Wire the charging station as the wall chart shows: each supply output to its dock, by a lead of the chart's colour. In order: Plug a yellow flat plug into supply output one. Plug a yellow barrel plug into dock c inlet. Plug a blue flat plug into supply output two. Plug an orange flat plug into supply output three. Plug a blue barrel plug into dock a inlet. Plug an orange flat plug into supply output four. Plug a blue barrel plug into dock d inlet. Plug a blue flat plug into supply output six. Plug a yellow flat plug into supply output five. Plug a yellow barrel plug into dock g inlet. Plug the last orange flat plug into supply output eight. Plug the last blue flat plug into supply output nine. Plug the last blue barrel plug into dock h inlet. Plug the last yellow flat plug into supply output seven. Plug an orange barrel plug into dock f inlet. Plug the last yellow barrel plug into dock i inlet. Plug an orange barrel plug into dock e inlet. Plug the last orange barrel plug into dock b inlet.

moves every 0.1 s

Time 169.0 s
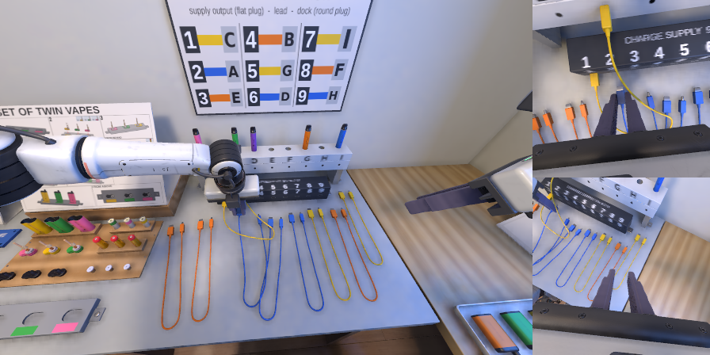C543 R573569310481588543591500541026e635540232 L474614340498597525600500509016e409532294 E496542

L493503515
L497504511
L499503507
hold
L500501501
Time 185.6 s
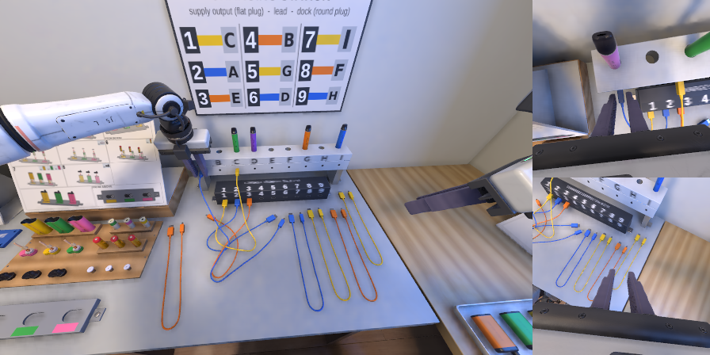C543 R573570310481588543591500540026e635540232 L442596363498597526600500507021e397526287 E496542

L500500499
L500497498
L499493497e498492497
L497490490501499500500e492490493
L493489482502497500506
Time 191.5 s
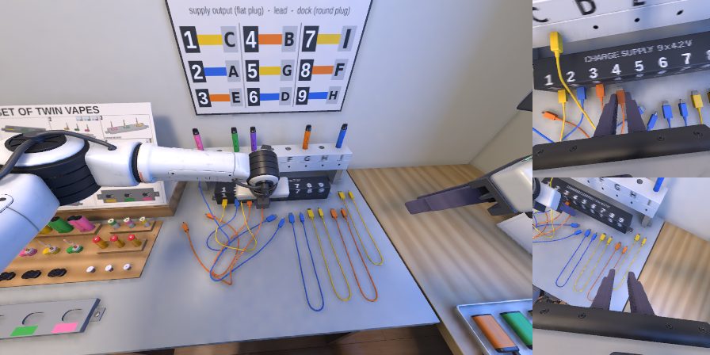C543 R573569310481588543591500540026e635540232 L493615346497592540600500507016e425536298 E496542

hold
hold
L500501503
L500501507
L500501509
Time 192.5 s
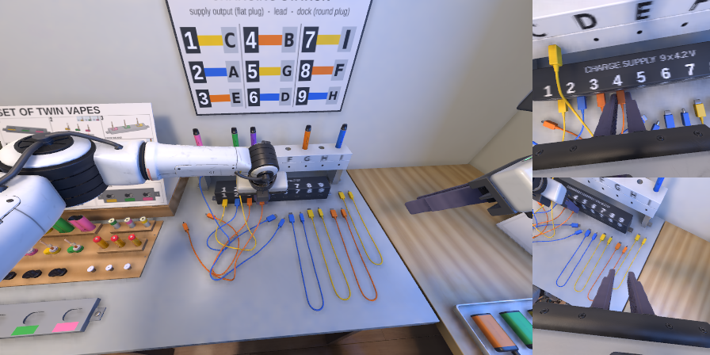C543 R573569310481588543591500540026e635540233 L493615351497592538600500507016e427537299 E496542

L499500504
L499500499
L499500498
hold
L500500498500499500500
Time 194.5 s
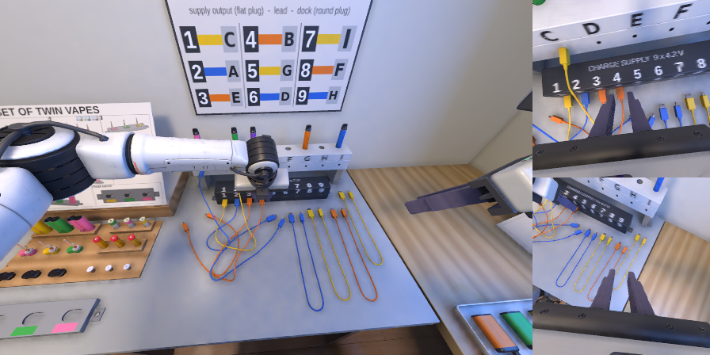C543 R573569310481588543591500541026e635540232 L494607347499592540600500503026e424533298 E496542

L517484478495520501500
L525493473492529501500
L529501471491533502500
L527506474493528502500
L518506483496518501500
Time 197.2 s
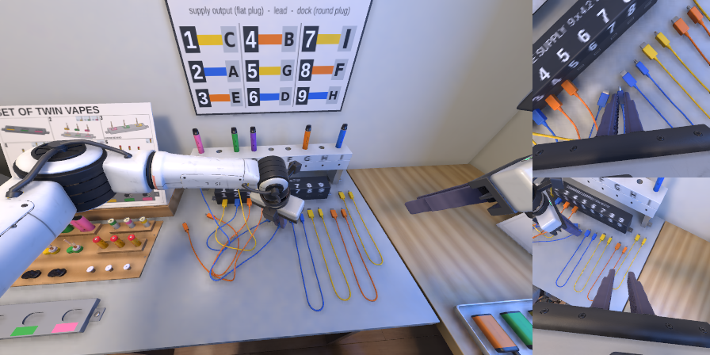C543 R573569310481588543591500540026e635540232 L509621332513597522587500450011e428540299 E496542

L500495501
L499488502500499500500
L494480507500496500500
L488474514500491500500
L482471523500486500500
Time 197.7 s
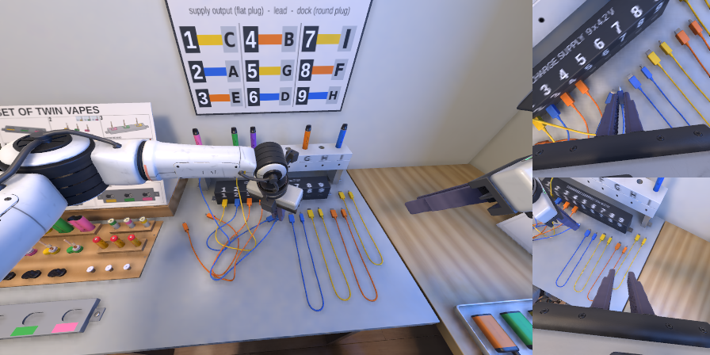C543 R573569310481588543591500541026e635540232 L506612335512597523590500457011e427535299 E496542

L478472530500482500500
L475472533500480500500
L474473533500480501500
L475475532500481501500
L478479530500482500500
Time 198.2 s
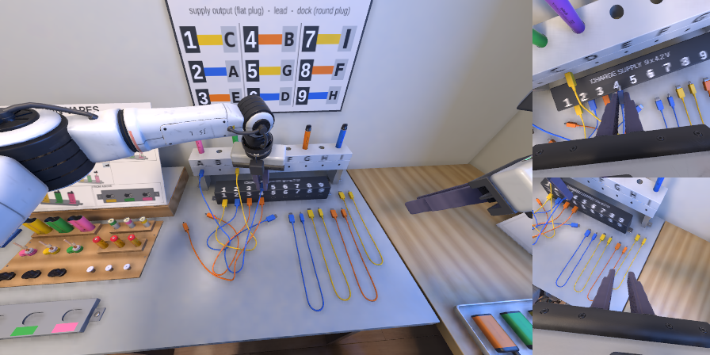C543 R573569310481588543591500540026e635540232 L492597353502597525600500492011e426528298 E496542

L484489526500486500500
L490498521501491500500
L495503513501496501500
L499504507501498501500
L500503503
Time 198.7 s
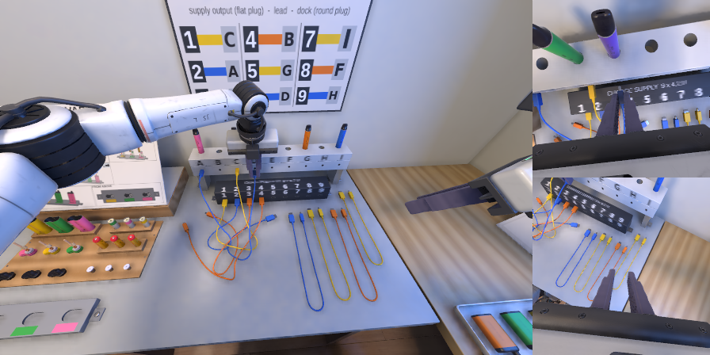C543 R573569310481588543591500540026e635540232 L487595362498597526600500508011e430528299 E496542

hold
hold
hold
hold
hold
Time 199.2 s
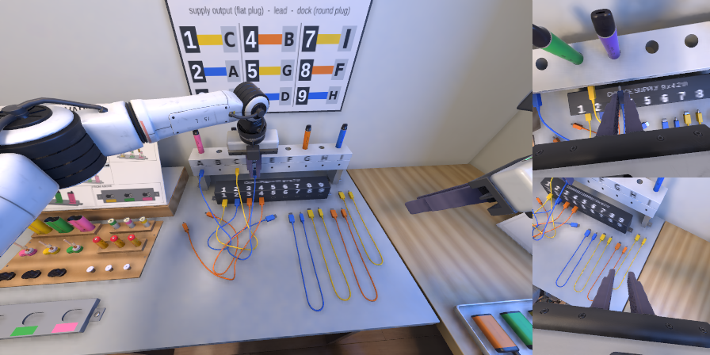C543 R573569310481588543591500541026e635540232 L487595363498597526600500508011e430528299 E496542

hold
L500500503
L501500507499501499500
L501500509
L499500510
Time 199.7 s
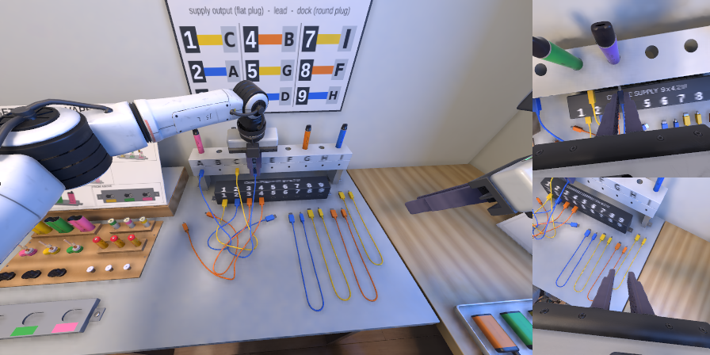C543 R573569310481588543591500540026e635540232 L487596365499597524600500507011e432529299 E496542

L499499512
L499500514
L499500514
L499500511503500500500
L499500504
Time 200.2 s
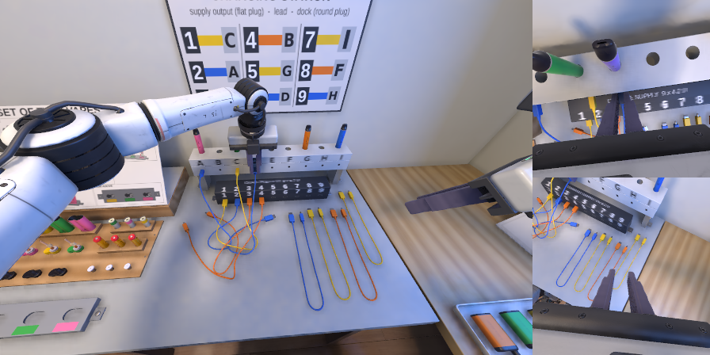C543 R573569310481588543591500540026e635540233 L487596368498597523600500507011e435529300 E496542

L500500499
L500499498
L500499498
hold
hold
L500499498500500500510
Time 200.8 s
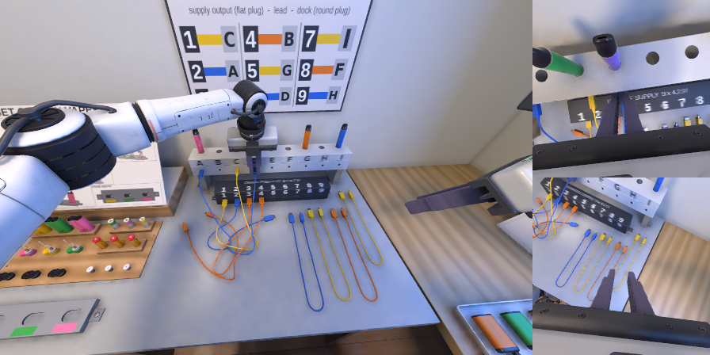C543 R573569310481588543591500540026e635540232 L487596367499597526600500507011e432529299 E496542

hold
hold
hold
hold
hold
hold
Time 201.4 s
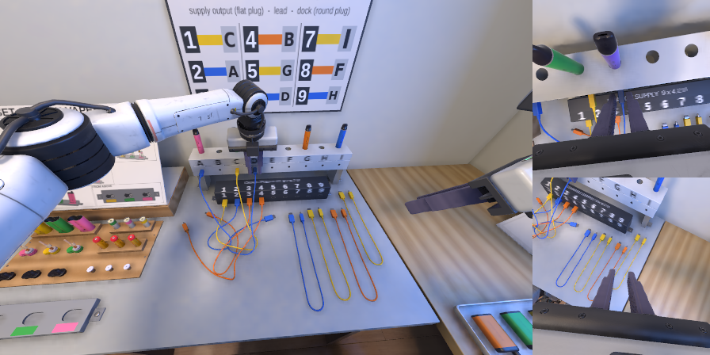C543 R573569310481588543591500541026e635540232 L487595367499597526600500507021e432529299 E496542

hold
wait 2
R497502502500502500497 L500498499
R491505504499506499500 L500493498
R480510508497513499500 L496488492
R469516514495520499500 L488485483501501500500
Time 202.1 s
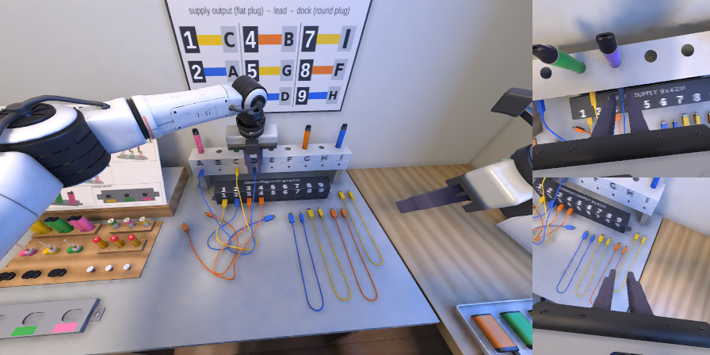C543 R569572312486589543595500530023e635534239 L486592365499597526600500507021e430527299 E496542

R461520517494525499500 L479485475502503500505
R458522516494528499500e463447576 L473488468502505500500
R457523516494529500500e450456574 L468490462502505500500
R456523516494529502497e442470567 L466490460503505500500
R454524516494530503500 L465491459503505500500
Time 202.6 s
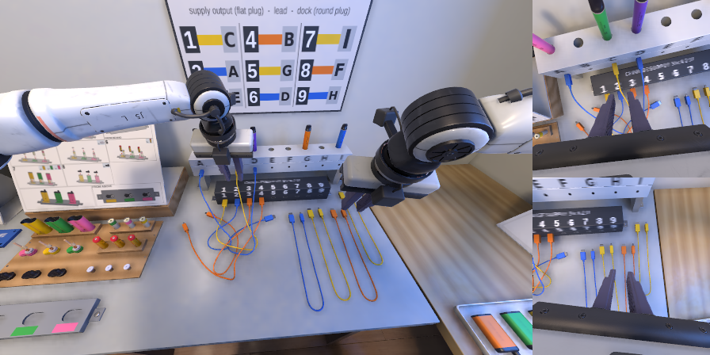C543 R546584320508594532598499479023e612509279 L472586347501595532600499499026e404522291 E496542

R455524517495530503500 L465491458502506500500
R455524517495529504500 L464491459502506500500
R454523518495529505500 L463490460502505500500
R455523518495530505500e448513526 L462490463502505500500
R455523518496530506500e452516520 L459490467502506500500
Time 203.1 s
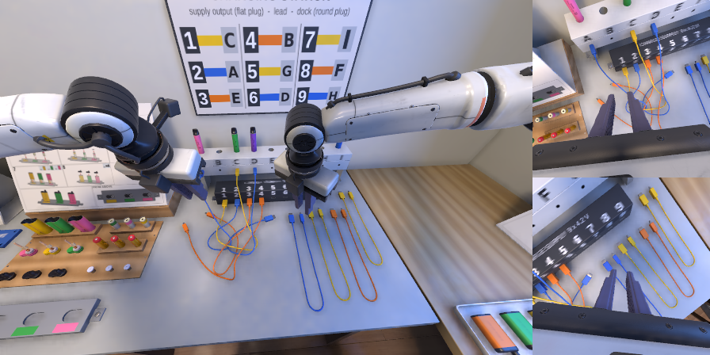C543 R521598330516598514570499429020e579512301 L452580325505592538599499488026e379522271 E496542

R457522518497528506500e458519515 L456489470502506500500
R461520516498524506500 L454489472502505500500
R469516513499518505500 L453488474503505500500
R480510509500511503500 L453488475503506500500
R489504506500506502500 L455489475502505500500
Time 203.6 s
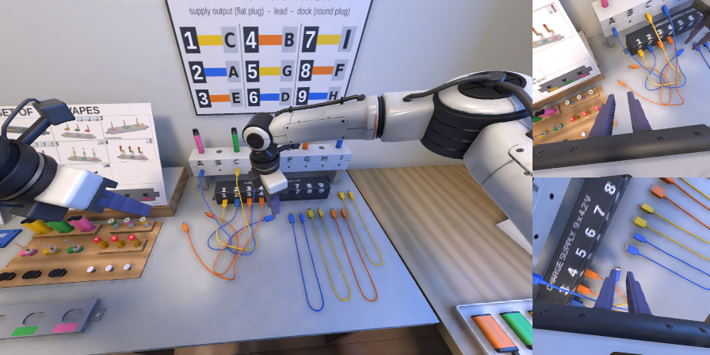C543 R502608337513599504538499407020e560521306 L427574309510590543597499477026e361529235 E496542

R496501503 L458491477502504499500
L467494481502504500500
L478497486
L489499492500501500500
L495500498
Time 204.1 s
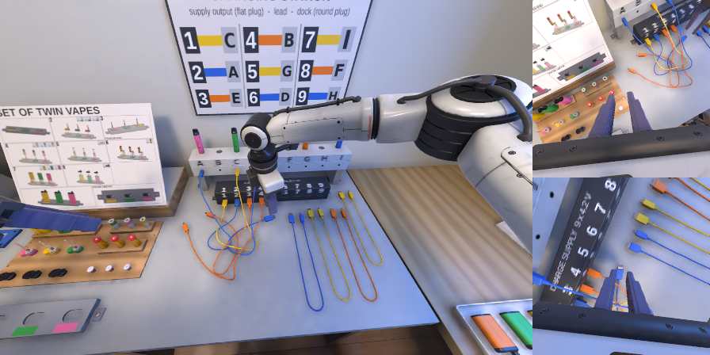C543 R501608337512599504536499407020e560522306 L412571300514588545596499472026e361536212 E496542

hold
L500500500
hold
R500503500
R499510501501500500500
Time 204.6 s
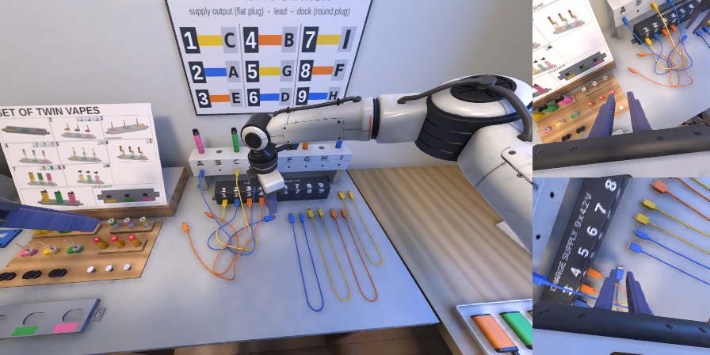C543 R501609337512599504536499407020e560522306 L411571300514588545596499472026e361536212 E496542

R498517501
R498520500
R498519500
R498516500
R497512499e496503500
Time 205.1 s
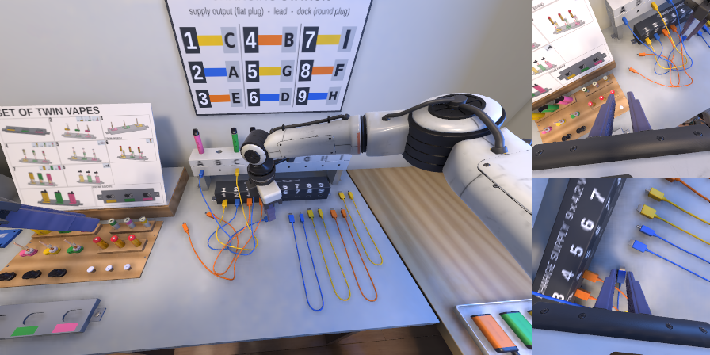C543 R500619338512599505536500407020e558528307 L411571300514588545596499472026e361536212 E496542

R496508498500499501500
R496504499
R498502499500500500500
hold
hold
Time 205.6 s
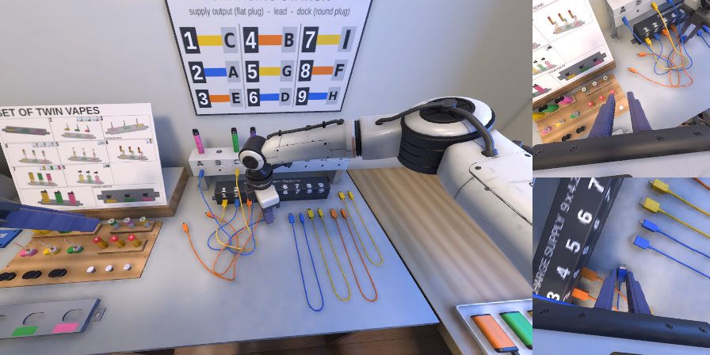C543 R498621337511599505536500407020e556528307 L411571300514588545596499472026e361536212 E496542

R500500500500500500480
hold
R500501500
hold
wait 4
R504497501500499500500
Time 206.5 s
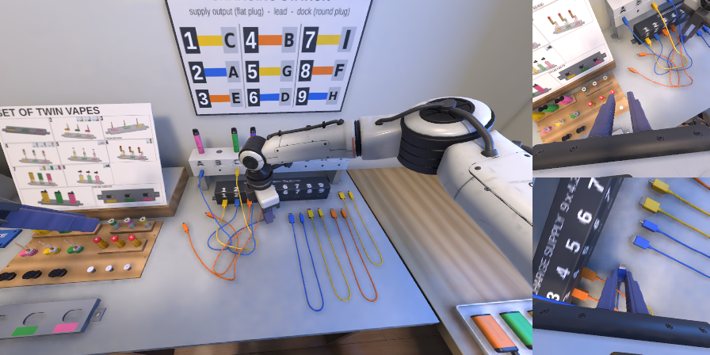C543 R499621337511599505536500407016e556529307 L411571300514588545596499472026e361536212 E496542

R508494502500497500500
R513490505500488500500
R517489507500477500500
R519489507500465500500
R518491507499455499500e525493496
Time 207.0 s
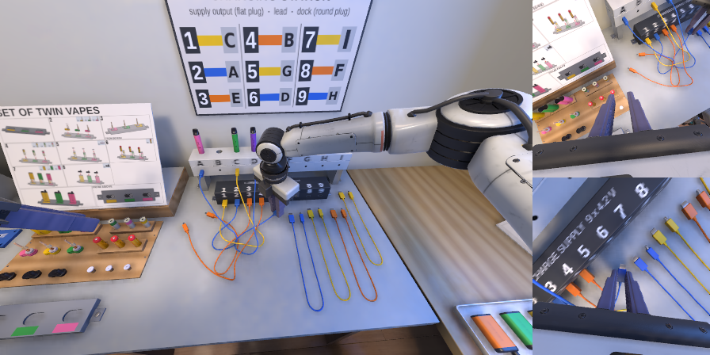C543 R507616340508599509573501431016e566526306 L411571300514588545596499472026e361536212 E496542

R518494509500451499500e526495495
R517497510500452500500e525498495
R512500513500459500500
R508503514500467499500
R504505511500479499500
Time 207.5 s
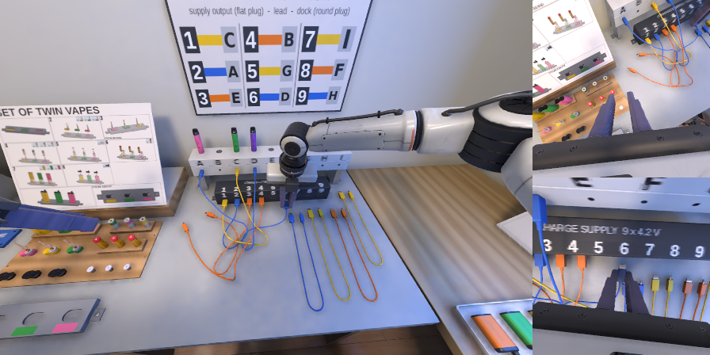C543 R514615347500599512600500501016e577526304 L411571300514588545596499472026e361536212 E496542

R502505508500489500500
hold
R500500501501499500500
R499500500
hold
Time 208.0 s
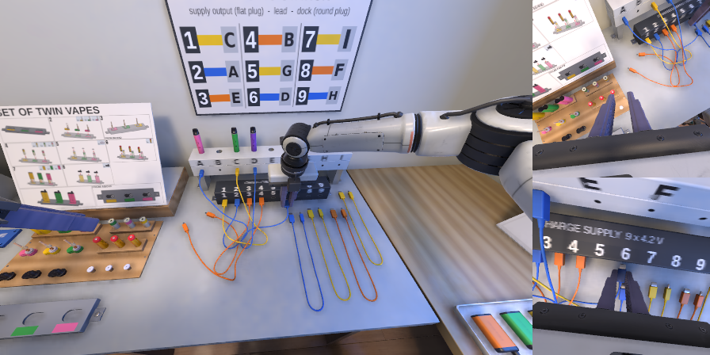C543 R514616348499599513600500507016e577527305 L411571300514588545596499472026e361536212 E496542

R500500501499500500500
R500500502
R500501505499499500500
R499501508
R499500510
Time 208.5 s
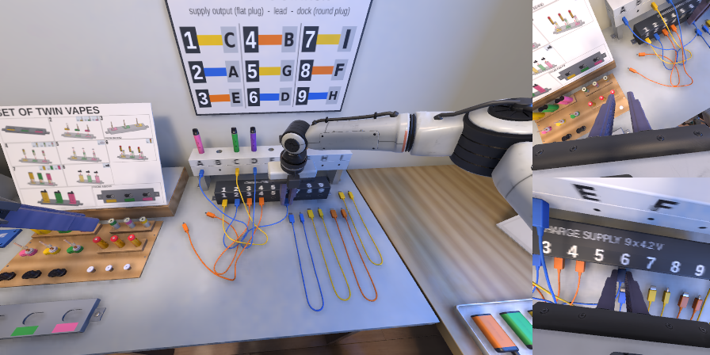C543 R514616351499599511600500508016e576528305 L411571300514588545596499472026e361536212 E496542

R499501512
R499501514
R499501514
hold
R500501504
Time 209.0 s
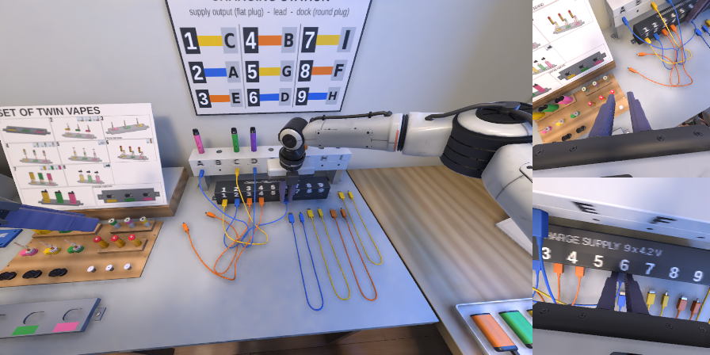C543 R514616353500600510600500508016e574529306 L411571300514588545596499472026e361536212 E496542

R500501499
R500501498
hold
hold
R500500498499500500510
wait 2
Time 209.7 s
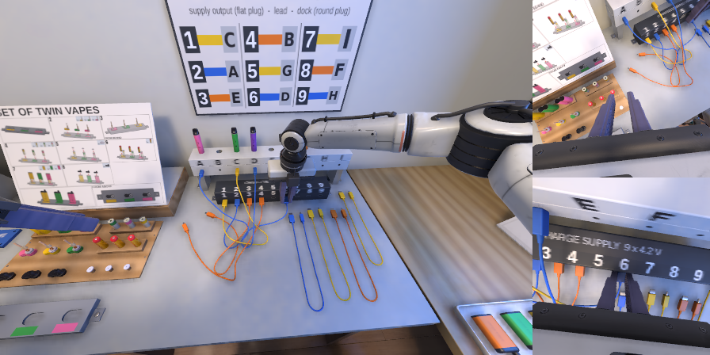C543 R514616352499599512600500508017e575529305 L411571300514588545596499472026e361536212 E496542

hold
hold
hold
R500498500
R501494498
R505489495501500500500e507488497
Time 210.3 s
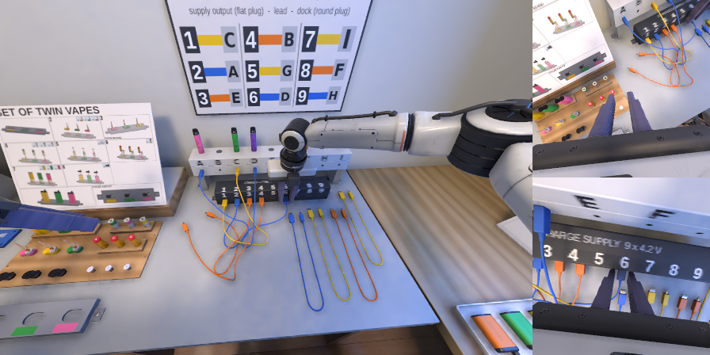C543 R514615351499599511600500508026e576528305 L411571300514588545596499472026e361536212 E496542

R512484490503500500500e518484493
R521485486504499500500e529487489
R530489483506499501500e538489484
R533494484506499501500
R529499487505499500500
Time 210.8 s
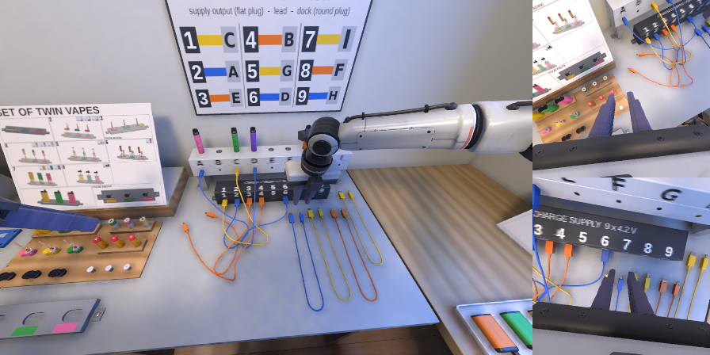C543 R526609344497598521600501509026e593521298 L411571300514588545596499472026e361536212 E496542

R522501491504499500500
R515501495
R509501497501500500500
hold
hold
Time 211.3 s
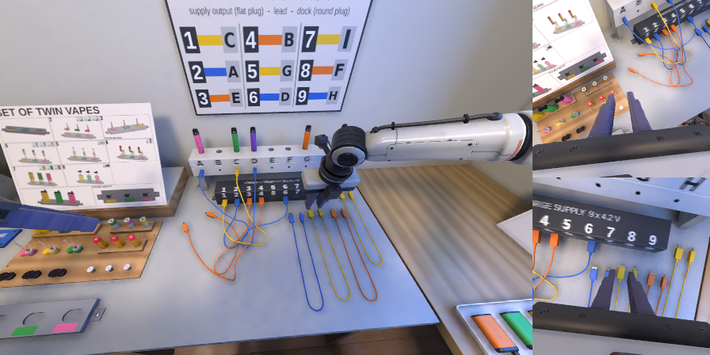C543 R534609341497597525599501510026e601521293 L411571300514588545596499472026e361536212 E496542

hold
R500509500
R501518500500501499500
R501521500
R500520500e497505503
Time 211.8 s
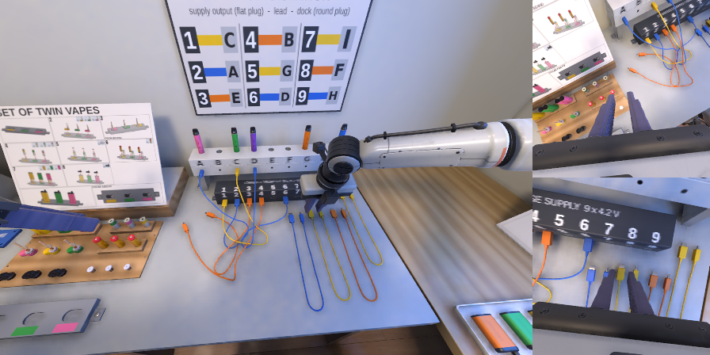C543 R534615341498597525600499509026e600524294 L411571300514588545596499472026e361536212 E496542

R500517500
R500511500
R500506499
R500502500
hold
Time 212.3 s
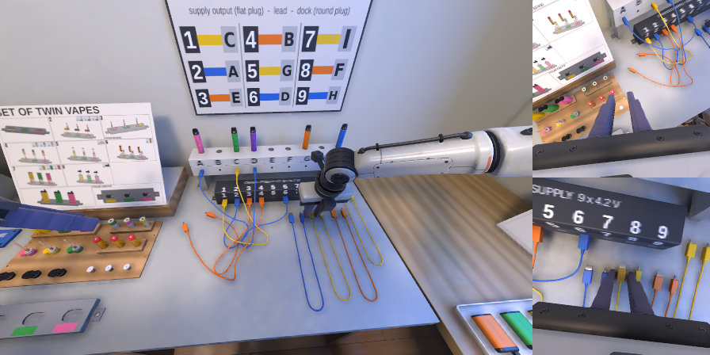C543 R534621341498597525600499509026e598526295 L411571300514588545596499472026e361536212 E496542

R500500500500500500474
hold
R500500500
hold
hold
hold
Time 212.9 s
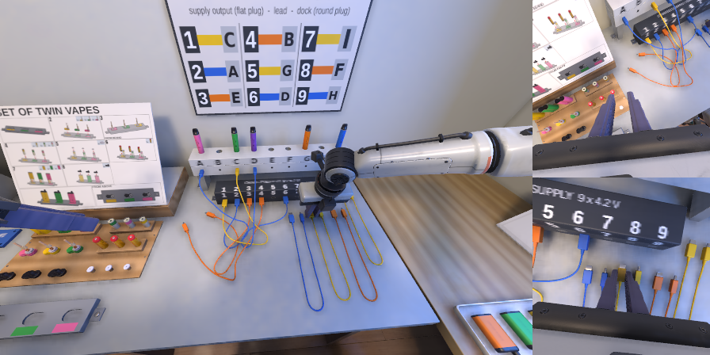C543 R534621341498597525600499509016e598526295 L411571300514588545596499472026e361536212 E496542

R498495500
R494489500
R484483499
R474481498500501500500
R463484500
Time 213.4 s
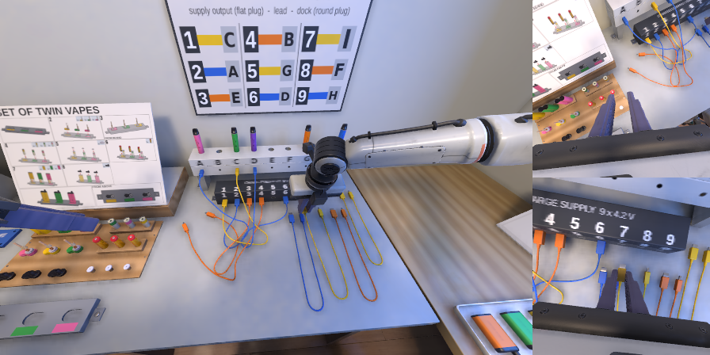C543 R525613341498597525600500508016e594523297 L411571300514588545596499472026e361536212 E496542

R456490502e463494516
R456498505e459499516
R460503509e463504513
R471507511500501501500
R482509512
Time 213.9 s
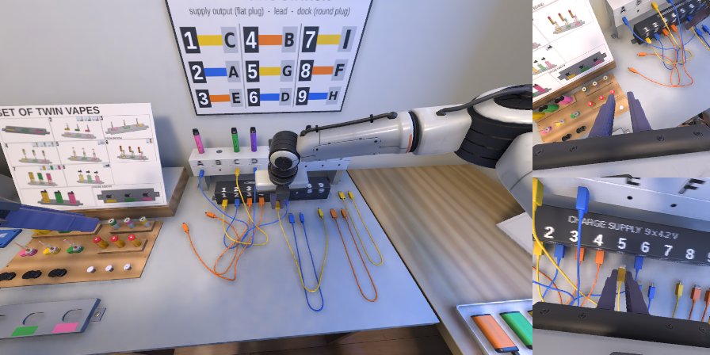C543 R505614345499597525600499507016e574524305 L411571300514588545596499472026e361536212 E496542

R492509510
R497506507
hold
R500501501
hold
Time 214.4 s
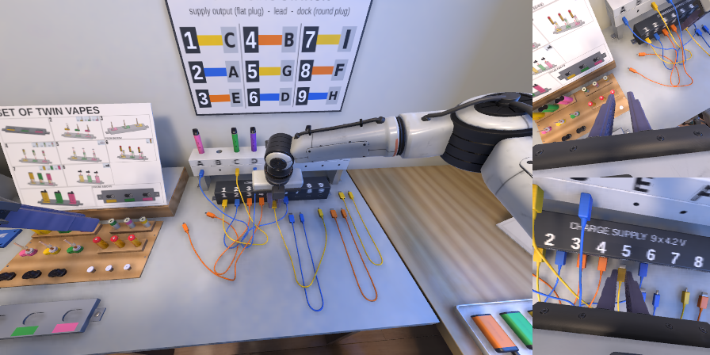C543 R503616347498597525600500507016e571526306 L411571300514588545596499472026e361536212 E496542

hold
R501499502
R501499505501500500500
R500499508
R500500510
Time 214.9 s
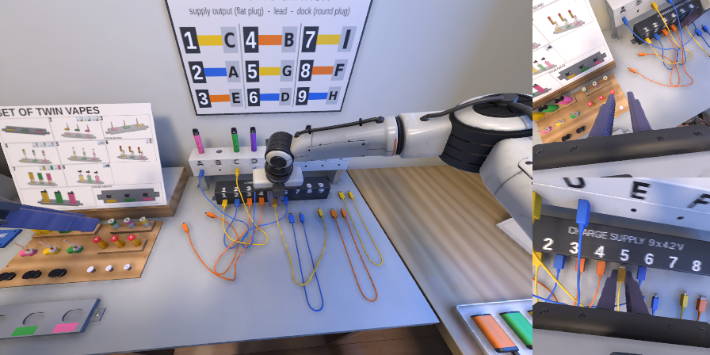C543 R504616350498597525600500508016e571527306 L411571300514588545596499472026e361536212 E496542

R499500511
R500499513
R500500513
R500500512
R500500503
